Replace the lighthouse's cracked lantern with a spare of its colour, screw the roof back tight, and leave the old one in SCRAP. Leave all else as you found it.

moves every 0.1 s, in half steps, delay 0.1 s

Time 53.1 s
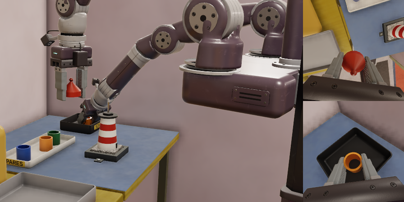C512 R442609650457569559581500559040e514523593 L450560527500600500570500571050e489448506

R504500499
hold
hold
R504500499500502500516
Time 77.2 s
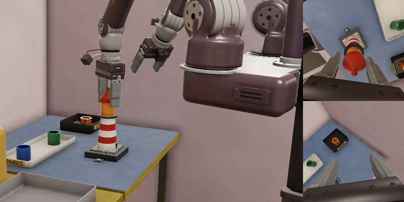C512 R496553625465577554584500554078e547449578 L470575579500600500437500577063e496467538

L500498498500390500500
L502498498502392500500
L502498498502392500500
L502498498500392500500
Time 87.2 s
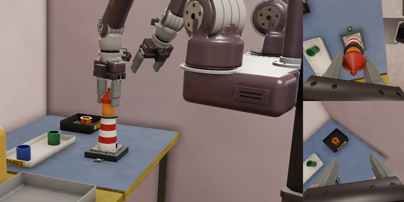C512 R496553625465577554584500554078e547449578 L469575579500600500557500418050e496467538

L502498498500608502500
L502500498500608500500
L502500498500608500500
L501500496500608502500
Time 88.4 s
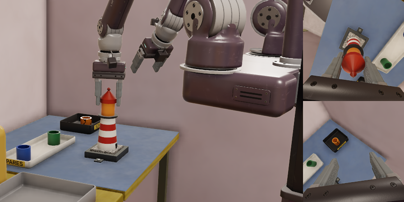C512 R496553625465577554584500554078e547449578 L469575579500600500402500521051e496467538

L502498500500614502500
L502498498498614502500
L502498498498614500500
L502498498500614500500
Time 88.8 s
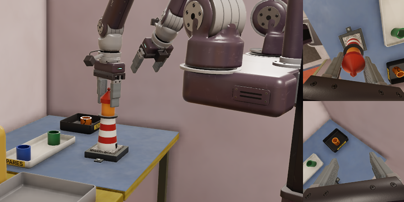C512 R496553625465577554584500554078e547448578 L469575579500600499448501585051e496467538

L502498498500612500500
L502498498500602502500
L502498498500590502500
L504498497500570500500
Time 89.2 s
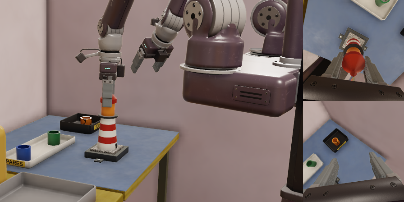C512 R496553625465577554584500554078e547448578 L469575579500600500517500599051e496467538

L502498498500552500500
L502498498500530500500
hold
hold
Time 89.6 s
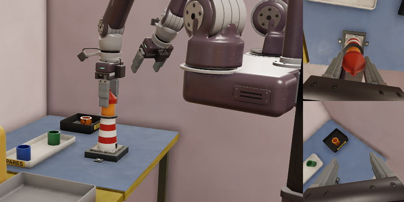C512 R496553625465577554584500554078e547449578 L470575579500600500539500592050e496467538

L500498498500514500490
L500498498500524500500
L502498498500530500500
L502498498500530500500
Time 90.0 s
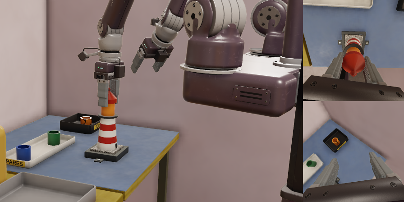C512 R496553625465577554584500554078e547449578 L469575579500600500549500587049e496467538

L501498496500522500500
hold
hold
hold
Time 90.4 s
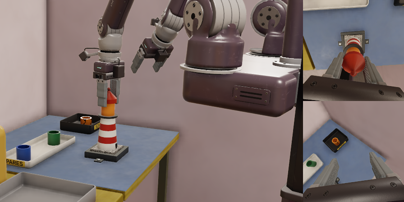C512 R496553625465577554584500554078e547448578 L469575579500600500554500584049e496467538

L501498496500508500523
hold
hold
hold
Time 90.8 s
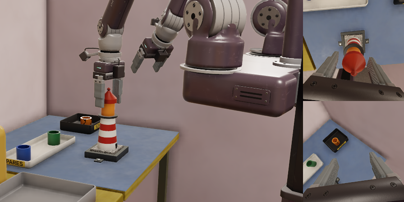C512 R496553625465577554584500554078e547449578 L469575579500600500556500583072e496467538

R502498498500500500516 L502492500500502502505
L502478500
L502456498502502502511
L503436495504500501500
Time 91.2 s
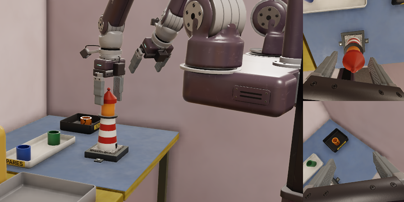C512 R496553625465577554584500554094e547448578 L470570579499600500557500582088e497464537

L505430493511500506504
L506436489521500512500
L510448486525500516500
L509460484526500518500
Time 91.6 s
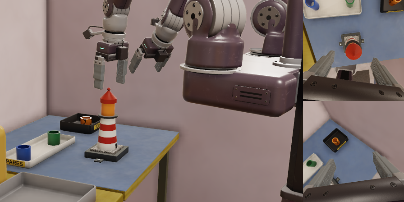C512 R496553625465577554584500554094e547448578 L471557577491599514558494582092e502451528

L510468486526500518500
L510472486527500515500
L510474486527500515500
L508474486526500518500e527482460
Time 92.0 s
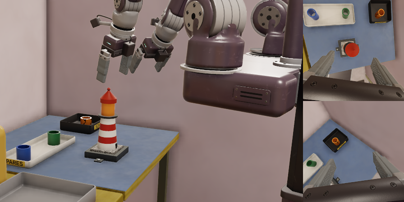C512 R496553625465577554584500554094e547448578 L472552575481593531559486580092e507445521

Re493496503 L508478488521500514500e527494462
L506482491516500509500
L503488495509500506500
hold
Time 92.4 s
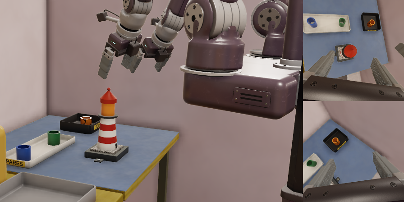C512 R496553624465577554584500554094e546448579 L473547573472585544560480577092e512443512

hold
hold
hold
hold
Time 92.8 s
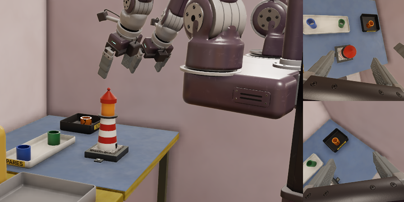C512 R496553625465577554584500554094e546448579 L473548573472585544560480577092e512443512

hold
hold
hold
hold
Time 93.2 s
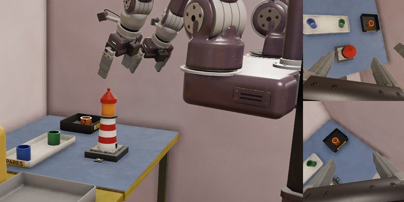C512 R496553625465577554584500554094e546448579 L473548573472585544560480577092e512443512

hold
hold
hold
hold
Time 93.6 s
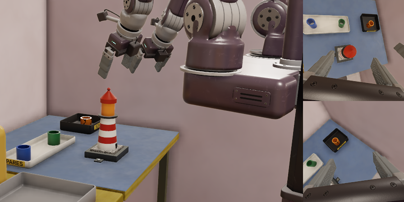C512 R496553625465577554584500554094e546448579 L473548573472585544560480577092e512443512

done
